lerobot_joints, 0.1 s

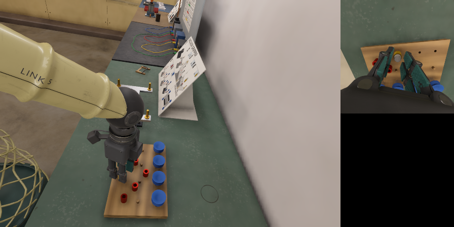R joints 141 27 19 103 -44 -52 57, 743 -279 917, -1 -1 -100, 46 89 -1, 28. Torso joints 537. Camera 762 -584 1390, 21 75 -62, 98 -13 17
{"j1.pos": 141.0, "j2.pos": 27.1, "j3.pos": 19.0, "j4.pos": 102.9, "j5.pos": -43.6, "j6.pos": -52.3, "j7.pos": 56.9, "grip.pos": 25, "t1.pos": 537.0}

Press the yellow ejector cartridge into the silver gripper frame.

{"j1.pos": 140.5, "j2.pos": 26.9, "j3.pos": 18.7, "j4.pos": 103.1, "j5.pos": -43.8, "j6.pos": -51.4, "j7.pos": 57.1, "grip.pos": 25, "t1.pos": 537.1}
